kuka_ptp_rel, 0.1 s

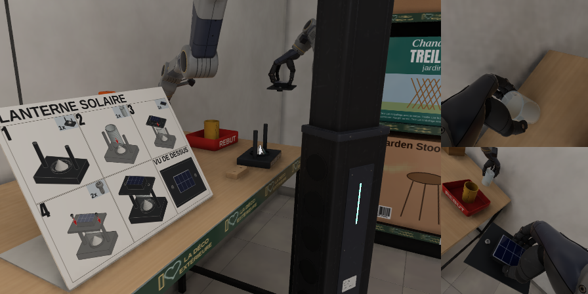R joints 24 30 7 82 32 -98 -65, 507 -321 226, 0 0 -100, 74 67 0, 44, tips 15 15 124, 20 74 125, 4 74 125, -12 74 121, -28 70 110. L joints -8 37 0 40 -16 -42 26, 656 154 70, 0 0 -100, -98 -17 0, 54, tips 15 -11 125, 21 -80 126, 4 -80 125, -12 -79 122, -28 -78 109. Torso joints 806. Base. Camera -654 625 352, 84 -47 -26, -49 -87 0

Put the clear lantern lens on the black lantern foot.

R: GRIP(29.4)
L: GRIP(52.3)
L: SET_thumb({thumb_x -0.1, thumb_y -1.2, thumb_z 0.0})
L: SET_index({index_x 0.4, index_y 1.2, index_z 0.0})
L: SET_ring({ring_x 0.0, ring_y 1.0, ring_z 0.0})
